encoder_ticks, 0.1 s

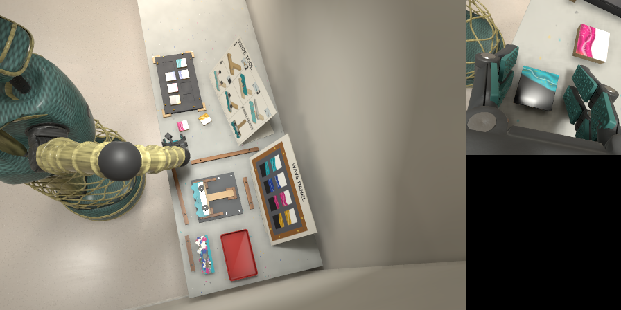R joints 143 24 2 130 -145 27 -139, 531 -165 35, -6 61 -79, 100 8 -1, 70. Torso joints 599. Base. Camera 552 -790 1601, 14 30 -94, 97 -24 7
3675,2325,2074,3530,399,2355,461,70,599,0,0,2048

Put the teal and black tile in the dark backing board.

3675,2326,2073,3530,399,2355,461,40,599,0,0,2048
